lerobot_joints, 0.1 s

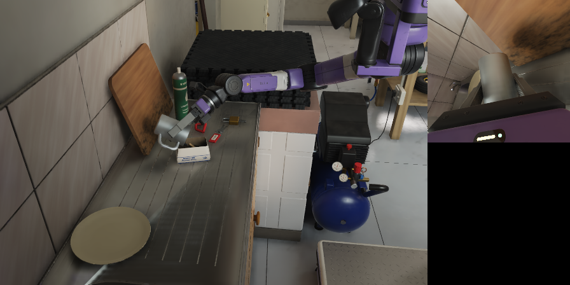R joints 64 60 -88 103 -104 35 -152, 952 47 898, 64 64 -42, 30 -71 -64, 70. Torso joints 348. Camera 651 1093 1550, 13 -83 -54, -99 -14 -2
{"j1.pos": 64.5, "j2.pos": 60.4, "j3.pos": -87.6, "j4.pos": 103.0, "j5.pos": -103.8, "j6.pos": 34.8, "j7.pos": -152.2, "grip.pos": 63, "t1.pos": 348.3}

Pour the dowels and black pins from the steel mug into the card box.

{"j1.pos": 66.2, "j2.pos": 58.3, "j3.pos": -88.3, "j4.pos": 104.3, "j5.pos": -105.2, "j6.pos": 32.0, "j7.pos": -155.4, "grip.pos": 55, "t1.pos": 348.3}
